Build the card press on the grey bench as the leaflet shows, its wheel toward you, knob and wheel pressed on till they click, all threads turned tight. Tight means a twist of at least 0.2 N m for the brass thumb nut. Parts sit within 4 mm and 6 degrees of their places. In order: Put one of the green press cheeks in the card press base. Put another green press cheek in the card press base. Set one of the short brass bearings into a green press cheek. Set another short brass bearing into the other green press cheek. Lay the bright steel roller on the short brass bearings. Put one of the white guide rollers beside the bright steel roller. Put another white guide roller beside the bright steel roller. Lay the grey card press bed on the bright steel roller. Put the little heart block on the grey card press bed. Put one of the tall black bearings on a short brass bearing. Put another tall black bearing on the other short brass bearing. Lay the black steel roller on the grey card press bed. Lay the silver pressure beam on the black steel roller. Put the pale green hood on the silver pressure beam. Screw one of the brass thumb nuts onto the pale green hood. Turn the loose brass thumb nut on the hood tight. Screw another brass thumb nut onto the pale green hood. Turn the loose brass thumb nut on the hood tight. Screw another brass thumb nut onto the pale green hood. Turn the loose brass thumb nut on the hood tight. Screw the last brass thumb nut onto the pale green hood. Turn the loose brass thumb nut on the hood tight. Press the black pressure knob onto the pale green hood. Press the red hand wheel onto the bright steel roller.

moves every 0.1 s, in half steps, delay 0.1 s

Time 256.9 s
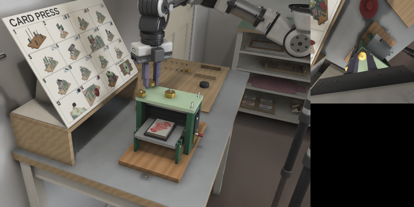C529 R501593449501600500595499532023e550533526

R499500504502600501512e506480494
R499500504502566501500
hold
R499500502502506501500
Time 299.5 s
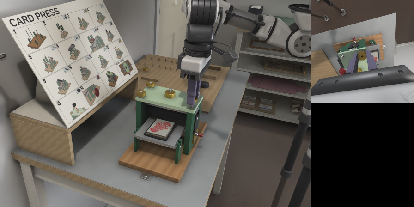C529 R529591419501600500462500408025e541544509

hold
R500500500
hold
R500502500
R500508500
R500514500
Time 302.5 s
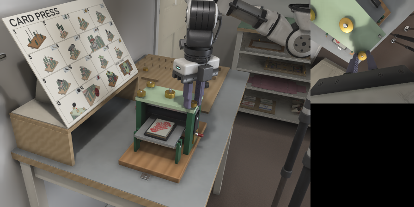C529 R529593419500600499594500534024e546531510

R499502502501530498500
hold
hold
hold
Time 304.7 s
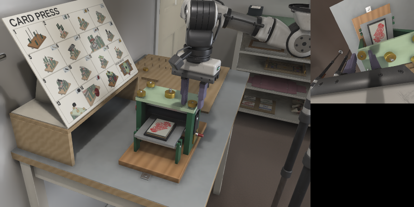C529 R529593419501600500404501528035e540549509

R500500500500386500500
R500498500500386500500
R500500500498384499500
R500500500498384499500e503488503
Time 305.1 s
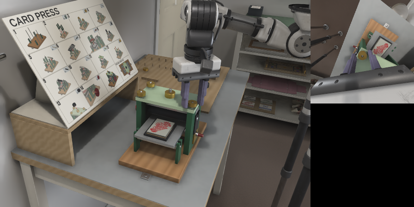C529 R529593419501600500415501448035e540550509

R500500500500384500500
R500498500499384502500
R500502500500384500500
R500500500500384500500e502490505
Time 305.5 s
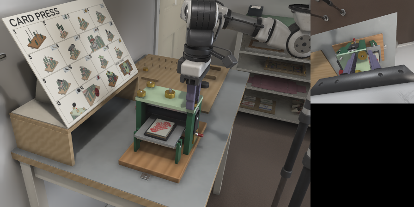C529 R529593419501600500482500402035e540550509

R501500498500384500500e503484503
R500498500500384500500
R500500500500384500500
R498500499500386500500
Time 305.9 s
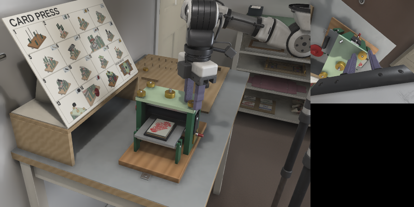C529 R529593419501600500561499421035e540550509

R500500500500392500500
R500500500500430500500
hold
R500500500
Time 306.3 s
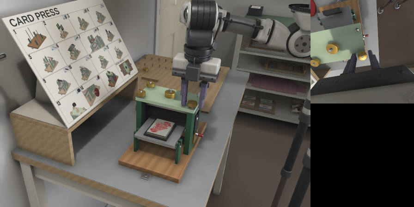C529 R529593419501600500596499471035e540552508

R500500500500500500477
hold
hold
hold
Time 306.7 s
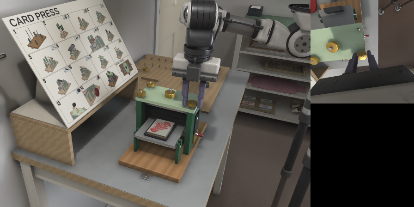C529 R529593419501600500596499471025e540552508

hold
hold
R500500500500508500500
R500500500500548500500
R500500500500590500500
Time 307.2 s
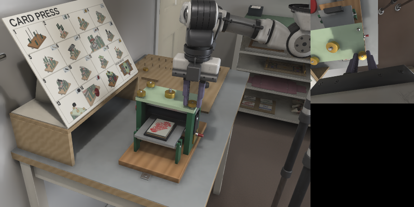C529 R529593419501600500594499466024e540552508

R500500500500610500500
R499500502500614500500
R499500502500616500500
R500500500500616500500
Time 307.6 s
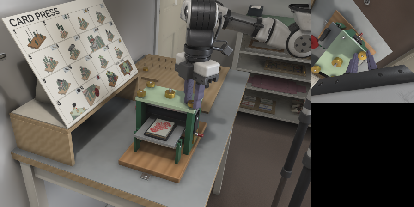C529 R529593419501600499542499409024e541547509

R500500500501616498500
R500500500501616498500
R499500502500616500500
R499500502502616501500
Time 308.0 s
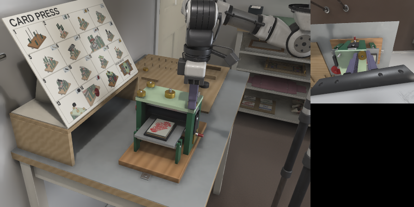C529 R529593419501600499461500408024e542542510

R499500502502616501500
R499500502500616500500
R500500500500616500500
R500500500501616498500e507480498
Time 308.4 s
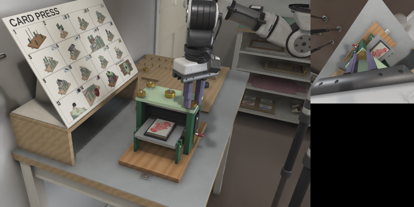C529 R529593419501600499405500468024e544536510

R500500500501616498500e499502497
R500500500501616498500
R500500500501616498500e499502497
R500500500500616500500e498506499
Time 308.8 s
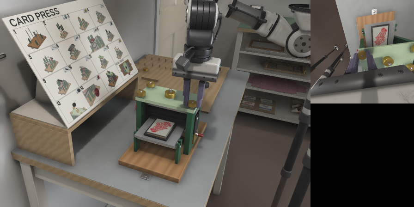C529 R529593419501600499413501549023e544536510

R500500500500616500500
R500500500501616498500e499504497
R498500499501616498500e498504499
R498500499501616498500e501498498
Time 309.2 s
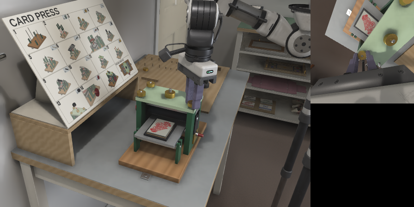C529 R530593419501600499478501597023e544536510

R497500501500616500500e498502499
R499500502502616501500
R499500502502616501500e500500500
R499500502502616501500e498506499
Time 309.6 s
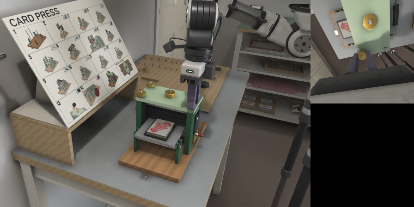C529 R530593419501600499557500582023e544536510

R499500502501616498500
R499500502501608498512
R499500502503570499500
R499500502503530499500
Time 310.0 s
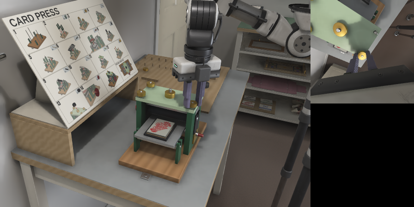C529 R529593419501600499598500517023e545533510

hold
R499500502500500500500
hold
hold
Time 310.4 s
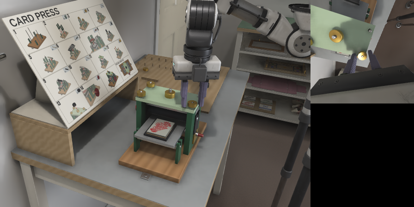C529 R529593420501600500599499511035e545533510

hold
hold
R502500501500454500500
R502500501500408500500
R500502500500386500500
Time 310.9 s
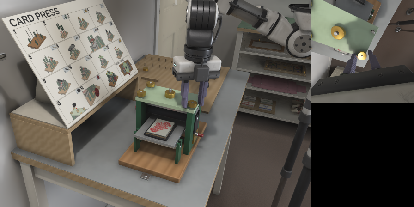C529 R530593420501600500591499542035e544535510

R498500499500384500500e487538500
R500500500500384500500
R500500500500384500500
R500500500499384502500
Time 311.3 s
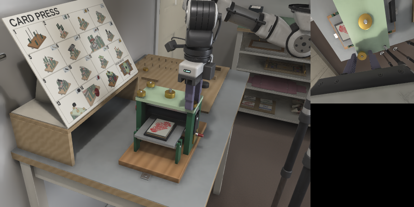C529 R529593419501600500530500596035e542542510

R500500500499384502500
R500500500500384500500
R500500500500384500500
R500500500498384499500
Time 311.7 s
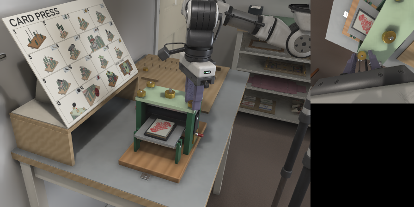C529 R529593419501600500449500586035e541546509

R500500500500384500500
R500500500500384500500
R501502498500384500500e500500500
R500500500500386500500
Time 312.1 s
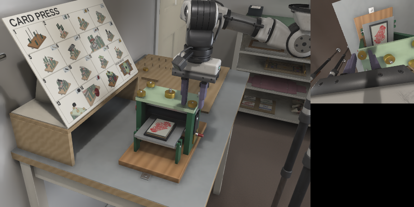C529 R529593419501600500402501519035e540549509

R499498502500386500500
R500500500498384499500
R500500500498384499500e502492505
R500500500500384500500e503486503
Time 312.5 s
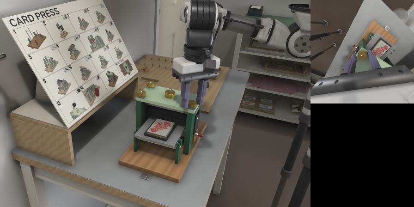C529 R529593419501600500420501440035e540550509

R500500500499384502500
R501500498500384500500
R500500500500384500500e502490501
R500500500500384500500
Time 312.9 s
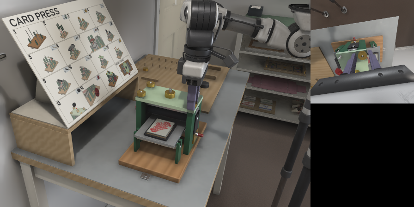C529 R529593419501600500491500400035e540549509

R499500502500386500500
R500502500500384500500
R498500499498384499500
R500500500498384499500
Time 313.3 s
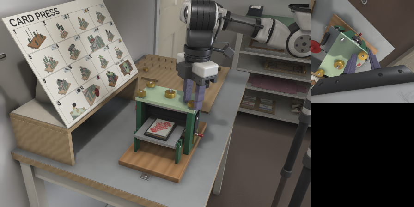C529 R529593419501600500568499427035e540552509

R500500500500392500500
R500500500499430502500
hold
hold
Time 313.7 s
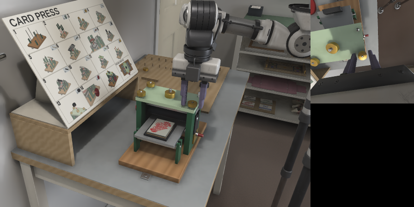C529 R529593419501600499595499470035e539554509

R500500500500500500477
hold
hold
hold
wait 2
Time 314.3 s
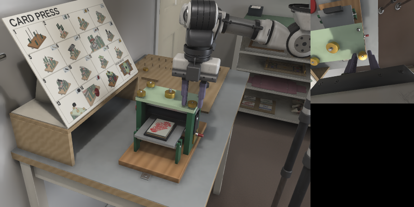C529 R529593419501600499595499470025e539554509

R500500500502508501500
R500500500502546501500
R500500500500588500500e507464504
R500500500500612500500e512446508
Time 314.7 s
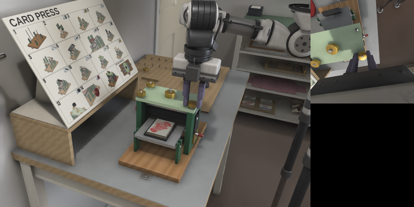C529 R529593419501600500587499450025e540551509

R500500500501616498500
R500500500501616498500
R500500500500616500500
R500500500500616500500
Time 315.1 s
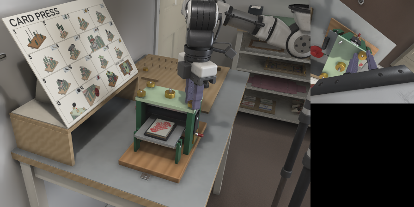C529 R530593419501600500521499402025e542543510

R499500502500616500500e504486501
R499500502500616500500
R499500502501616498500
R499500502501616498500
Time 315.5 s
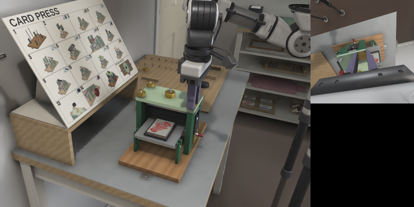C529 R529593419501600499442500419025e543539510

R499500502503616499500
R499500502503614499500e507480498
R499500502503614499500e503494499
R499500502501616498500e496510501
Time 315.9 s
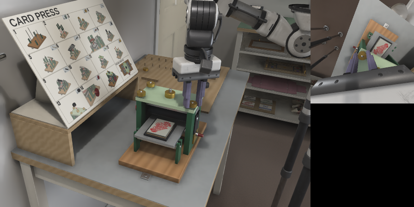C529 R529593419501600499401501488025e544535510

R501500503501616498500
R501500503501616498500e499502502
R501500503503616499500e498506499
R501500503501616498500e499504497
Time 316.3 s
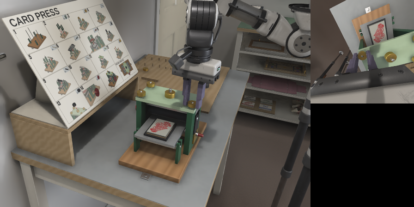C529 R529593419500600499425501566025e544536510

R501500503501616498500e497508501
R501500503501616498500
R502500501501616498500e503492499
R502500501501616498500e498504499
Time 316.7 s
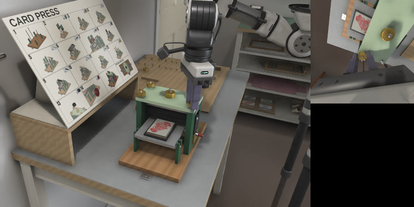C529 R529593419501600499499501600025e544535510

R502500501501614498500
R502500501501614498500e499502497
R502500501503616499500e498506499
R502500501501616498500
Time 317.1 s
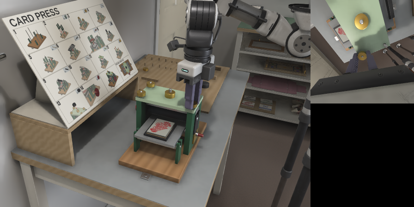C529 R529593419500600499573500568025e544536510

R502500501501608498510
R500500500501570498500
R500500500501530498500
hold
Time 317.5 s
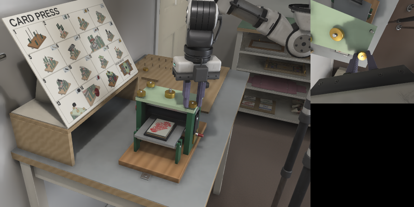C529 R529593419501600499599500512026e545532510

hold
hold
hold
hold
R500500500500454500500
